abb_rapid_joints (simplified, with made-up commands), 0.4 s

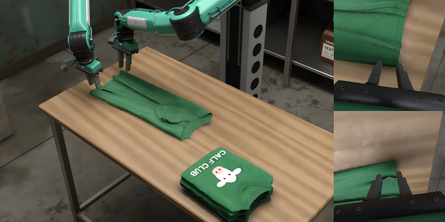R joints 83 20 -112 69 -80 72 -136, 649 -123 51, -17 -1 -99, 7 -100 0, 32. L joints 76 -2 -107 89 66 -76 102, 486 -133 50, 17 1 -99, 7 -100 0, 32. Torso joints 706. Base. Camera 1554 1310 1177, -53 -59 -61, -72 69 -5
T_ROB_R: MoveAbsJ [83.5,19.5,-112.2,69.3,-79.8,71.7,-136.4], v10, fine, tool0;
T_ROB_R: g_MoveTo 32.3;
T_ROB_L: MoveAbsJ [76.3,-1.6,-106.9,89.3,65.6,-75.7,101.7], v10, fine, tool0;
T_ROB_L: g_MoveTo 31.6;
Set_torso [706.0];
Set_base [0.0,0.0,0.0];

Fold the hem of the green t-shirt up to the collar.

T_ROB_R: MoveAbsJ [83.0,19.3,-112.3,68.7,-79.9,71.5,-136.6], v10, fine, tool0;
T_ROB_L: MoveAbsJ [75.9,-1.7,-107.1,88.6,65.5,-75.3,101.2], v10, fine, tool0;
